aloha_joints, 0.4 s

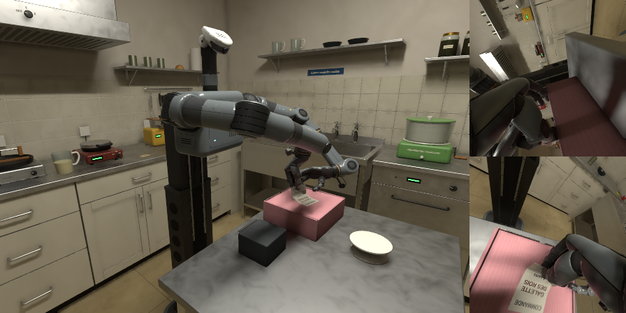R joints 87 23 -92 84 -70 62 100, 387 127 126, 30 -10 -95, -80 51 -31, 0, tips 16 41 123, 24 52 123, 6 56 125, -13 49 121. L joints 52 65 -95 66 -26 106 -35, 396 236 94, -14 -92 -36, 99 -10 -14, 56, tips 15 -12 123, 27 -84 125, 6 -85 124, -16 -85 121. Torso joints 770. Base. Camera 727 -779 512, -56 78 -26, 81 58 -1
[0.905, 1.136, -1.661, 1.155, -0.455, 1.850, -0.616, 0.59, 0.015, -0.012, 0.123, 0.027, -0.084, 0.125, 0.006, -0.085, 0.124, -0.016, -0.085, 0.121, 1.522, 0.395, -1.604, 1.463, -1.219, 1.076, 1.753, 0.00, 0.016, 0.041, 0.123, 0.024, 0.052, 0.123, 0.006, 0.056, 0.125, -0.013, 0.049, 0.121, 0.770, 0.000, 0.000, 0.000]

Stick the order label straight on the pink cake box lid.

[0.904, 1.129, -1.663, 1.145, -0.457, 1.849, -0.616, 0.62, 0.017, -0.010, 0.123, 0.027, -0.084, 0.125, 0.006, -0.084, 0.124, -0.016, -0.085, 0.121, 1.531, 0.407, -1.594, 1.459, -1.207, 1.092, 1.743, 0.00, 0.018, 0.051, 0.119, 0.024, 0.047, 0.122, 0.006, 0.049, 0.122, -0.013, 0.049, 0.121, 0.770, 0.000, 0.000, 0.000]
